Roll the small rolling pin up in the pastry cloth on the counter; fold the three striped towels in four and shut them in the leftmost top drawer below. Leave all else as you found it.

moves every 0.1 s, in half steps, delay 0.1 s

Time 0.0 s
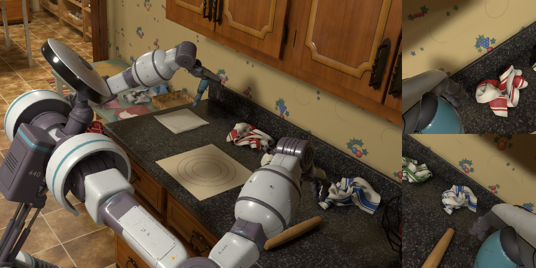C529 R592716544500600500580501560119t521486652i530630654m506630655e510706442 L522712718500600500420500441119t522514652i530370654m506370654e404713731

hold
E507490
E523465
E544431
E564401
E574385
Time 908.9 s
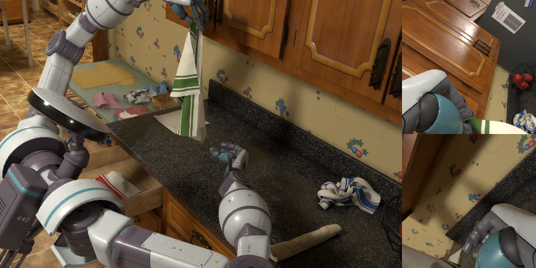C529 R529715615441511580581506559030t521533653i530583655m506584654e538705443 L506611648556581515423544547000t522451654i530436655m506441653e379652688

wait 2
R502496507500492500500
R505490514501482498500t500501500i500499500m500499500
R504484518501476498500t500503500
R502484521500476500500t500508498i500496499m500498499 L502502501
R499484524502474501500t500501500i500499500m500498500
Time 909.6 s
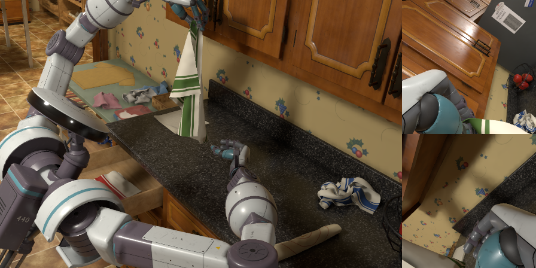C529 R529713617431510572573505569028t521535653i530582654m506583654e539696447 L506611648556581515423544547000t522451654i530436655m506441653e379652688

R495484526503470500500t500504499i500497499
R493484527501468498500t500497501i500501501m500500501
R489486529500468500500t500499500i500501500
R483486530500468500500t500504499i500497499m500498499
R477488531500470500500t500500501i500499500m500498500
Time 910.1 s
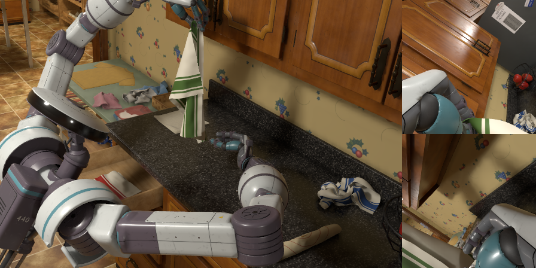C529 R527709623416509554554504584025t521536653i530581655m506582655e542681462 L506611648556581515423544547000t522451654i530436655m506441653e379652688

R473488530500472500500t500502500i500499500m500499500 L500500500500502500500
R471492529500474500500t501507498i500496499m500497499
R473494527500476500500t500499500i500499500m500499500
R475496524500480500500t500502500i500499500m500499500
R483498513500488500500t500506499i500497500m500498500
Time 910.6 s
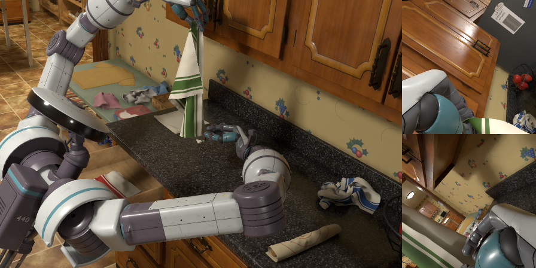C529 R520706630405509530530504595017t522541652i530577654m506579654e545675479 L506611648556581515424544547000t522451654i530436655m506441653e380652688

R494498505t500498500i500502500m500501500
Rt500495501i500502501m500501500
hold
hold
L499500502
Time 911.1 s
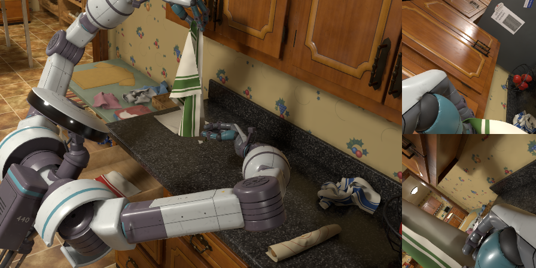C529 R518706630404509526527504596021t522538653i530579655m506579654e545674483 L506611648556581515424544547000t522451654i530436655m506441653e379652688

Rm500499500
hold
hold
hold
hold
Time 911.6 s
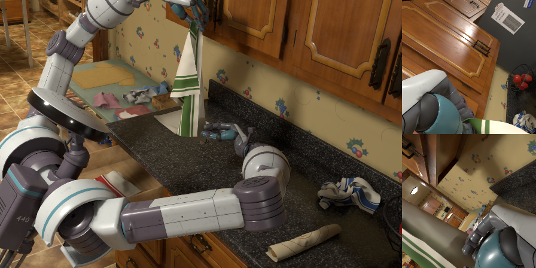C529 R518706631404509526527504596021t522537653i530579655m506578654e545674483 L506611648556581515424544547000t522451654i530436655m506441653e379652688

hold
hold
hold
hold
hold
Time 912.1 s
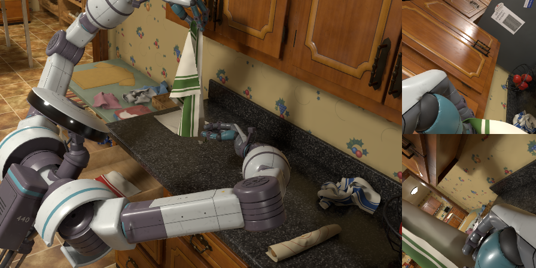C529 R518706631404509526527504596021t522537653i530579655m506578654e545674483 L506611648556581515424544547000t522451654i530436655m506441653e379652688

hold
hold
hold
hold
hold
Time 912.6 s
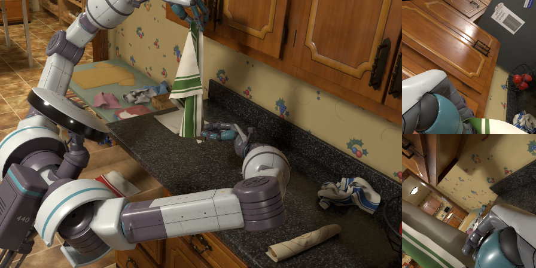C529 R518706631404509526527504596021t522537653i530579655m506578654e545674483 L506611648556581515424544547000t522451654i530436655m506441653e379652688

hold
hold
hold
hold
hold
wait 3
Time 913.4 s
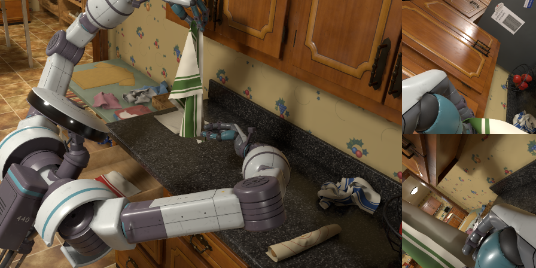C529 R518706631404509526527504596021t522537653i530579655m506578654e545674483 L506611648556581515424544547000t522451654i530436655m506441653e379652688

hold
hold
hold
hold
hold
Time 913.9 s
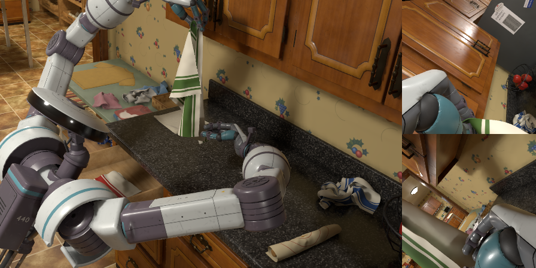C529 R518706631404509526527504596021t522537653i530579655m506578654e545674483 L506611648556581515424544547000t522451654i530436655m506441653e379652688

hold
hold
hold
hold
hold
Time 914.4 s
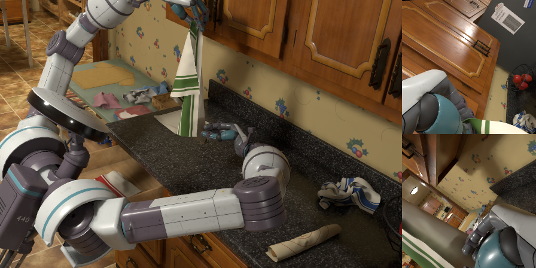C529 R518706631404509526527504596021t522537653i530579655m506578654e545674483 L506611648556581515424544547000t522451654i530436655m506441653e379652688

hold
hold
hold
hold
hold
hold
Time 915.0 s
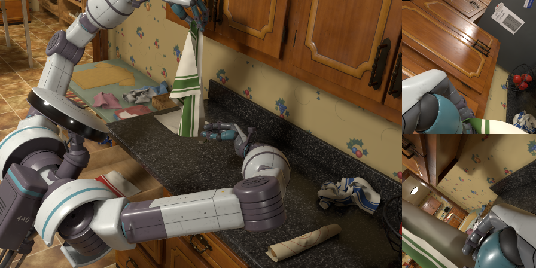C529 R518706631404509526527504596021t522537653i530579655m506578654e545674483 L506611648556581515424544547000t522451654i530436655m506441653e379652688

hold
hold
hold
hold
hold
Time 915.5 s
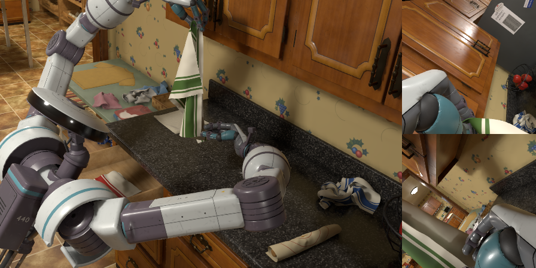C529 R518706631404509526527504596021t522537653i530579655m506578654e545674483 L506611648556581515424544547000t522451654i530436655m506441653e379652688

hold
hold
hold
hold
hold
hold
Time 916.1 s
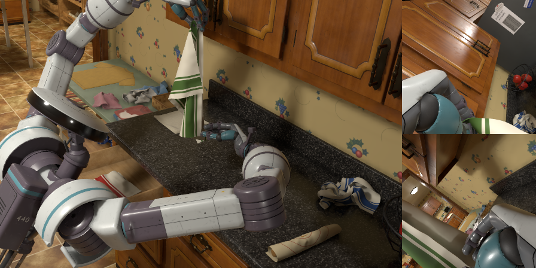C529 R518706631404509526527504596021t522537653i530579655m506578654e545674483 L506611648556581515424544547000t522451654i530436655m506441653e379652688

hold
hold
hold
hold
hold
